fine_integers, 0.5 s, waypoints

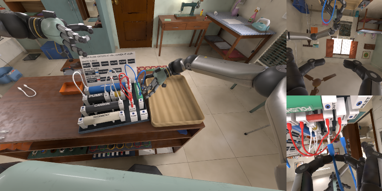R 562 59 1039, -34 85 -39, -94 -35 5, 3, tips 0 -13 129, 23 77 145, 0 8 131, -23 77 145. L 535 241 1314, 22 -96 -17, 97 23 -1, 42, tips 0 31 129, 23 -102 129, 0 -29 130, -23 -102 129. Base. Head 6 50. Camera 132 9 1475, 63 6 -77, 10 -100 0
56210,5910,103860,-18019,12993,12364,259,0,-1271,12936,2303,7722,14514,0,758,13095,-2303,7704,14513,53499,24073,131370,11401,14539,-9740,4244,0,3069,12875,2303,-10230,12938,0,-2945,13048,-2303,-10233,12949,0,0,0,975,8811

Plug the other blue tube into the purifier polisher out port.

55513,7059,99397,-18012,13018,12336,0,0,-764,12633,2303,7761,14569,0,-48,12683,-2303,7710,14507,53482,24091,131370,11434,14600,-9706,4306,0,3047,12875,2303,-10135,12962,0,-2981,13037,-2303,-10262,12945,-10,18,-2,975,8811
